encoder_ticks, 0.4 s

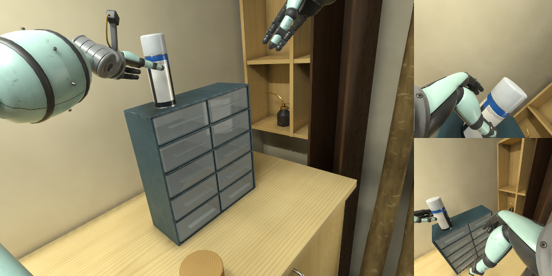R joints 124 14 -69 75 -93 81 -92, 538 79 600, 6 63 -77, 100 -9 0, 83, tips 15 -2 125, 22 96 126, 3 95 126, -12 96 121. L joints -20 129 33 86 88 -27 115, 683 385 569, 74 -59 -33, -63 -78 -3, 84, tips 15 3 125, 21 -96 126, 4 -96 125, -13 -97 121. Torso joints 486. Camera -2 194 618, 93 8 -37, 3 -99 -13
3464,2212,1266,2906,995,2973,1002,83,15,-2,125,22,96,126,3,95,126,-12,96,121,1816,3512,2419,3029,3050,1743,3362,84,15,3,125,21,-96,126,4,-96,125,-13,-97,121,486

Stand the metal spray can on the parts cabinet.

3464,2212,1266,2906,995,2973,1001,83,15,-2,125,21,96,126,4,95,126,-12,96,121,1905,3427,2429,3048,3120,1658,3225,85,15,3,125,21,-97,126,4,-96,125,-13,-97,121,486
